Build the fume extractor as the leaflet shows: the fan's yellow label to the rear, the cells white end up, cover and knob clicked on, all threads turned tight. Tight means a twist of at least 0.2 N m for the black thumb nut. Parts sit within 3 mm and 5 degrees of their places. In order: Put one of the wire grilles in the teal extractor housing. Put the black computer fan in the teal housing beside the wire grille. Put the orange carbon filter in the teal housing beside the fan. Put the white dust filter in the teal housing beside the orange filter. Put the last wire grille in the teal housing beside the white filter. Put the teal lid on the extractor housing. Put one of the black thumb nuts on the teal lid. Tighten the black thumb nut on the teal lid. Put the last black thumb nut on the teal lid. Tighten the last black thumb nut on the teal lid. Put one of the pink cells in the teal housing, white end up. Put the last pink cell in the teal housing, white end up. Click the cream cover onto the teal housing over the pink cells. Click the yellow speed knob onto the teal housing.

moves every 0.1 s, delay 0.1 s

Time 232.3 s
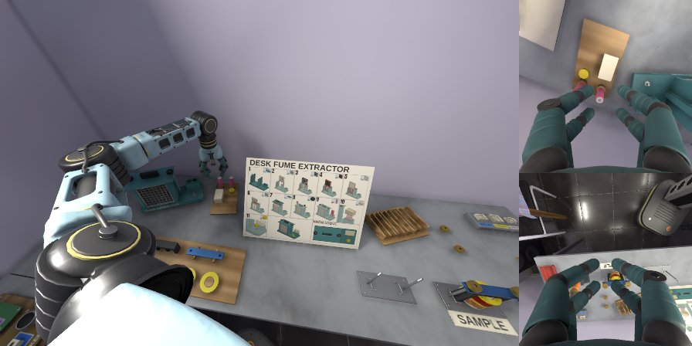C542 R657576234500600500402500521015t519484631i519516631m481516631r481485631e605518178 L453621386500600500408500461031t519523631i519476631m481476631r481524631e412562321 E536542

L494512505500441500500
L494512507500441500500
L494512509500442500500
L494512511500445500500
L493511513501451500500
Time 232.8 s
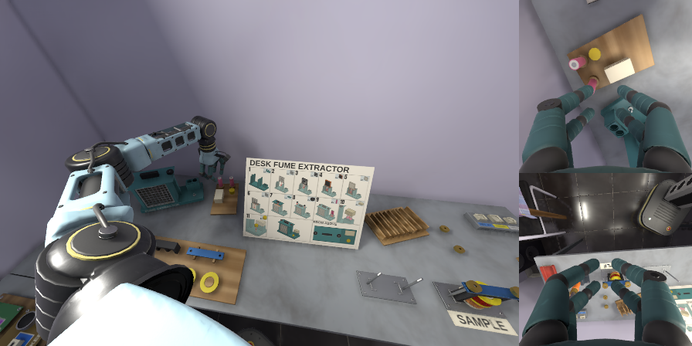C542 R657576234500600500402500521015t519484631i519516631m481516631r481485631e605518178 L451627388500600500467500405031t519523631i519476631m481476631r481524631e414564322 E536542

L494509513501461500500
L495507512501471500500
L497504508500483500500
hold
hold
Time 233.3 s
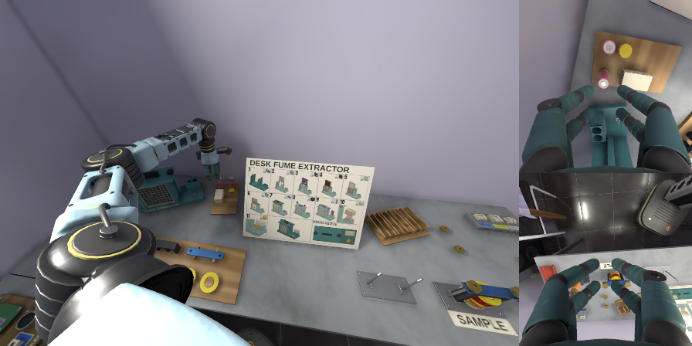C542 R657576234500600500402500521015t519484631i519516631m481516631r481485631e605518177 L449631393500600499520499402031t519523631i519476631m481476631r481524631e418566324 E536542

hold
hold
L500508498501500500500
L501516498
L501521498501500500500
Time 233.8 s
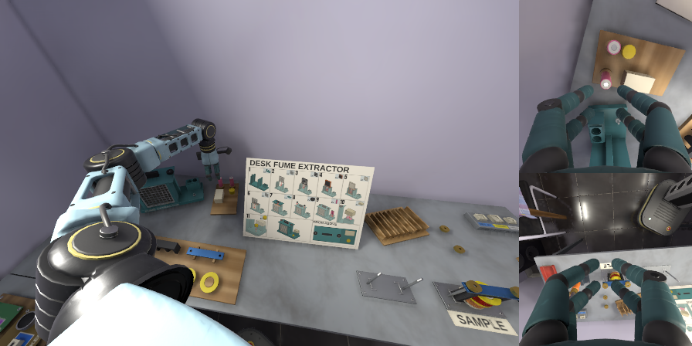C542 R657576234500600500402500521015t519484631i519516631m481516631r481485631e605518178 L449632394500600500523500403031t519523631i519476631m481476631r481524631e418567324 E536542

L500520499t500494500i500505500m500505500r500495500
L499513499
Li500505500
Lt500494500i500505500m500505500r500495500
L500500499t500494500i500505500m500505500r500495500
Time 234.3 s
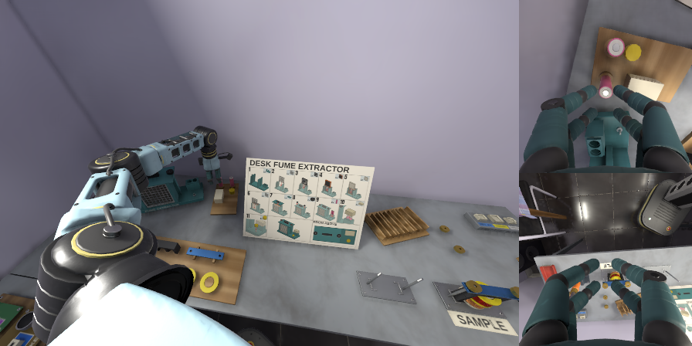C542 R657576234500600500402500521015t519484631i519516631m481516631r481485631e605518177 L449638394500600500523500403021t519518631i519481631m481481631r481519631e419569324 E536542

Lt500494500i500505500r500495500
Lt500499500i500501500m500505500r500495500
Lm500505500r500495500
Li500500499r500495500
Lm500505500r500495500
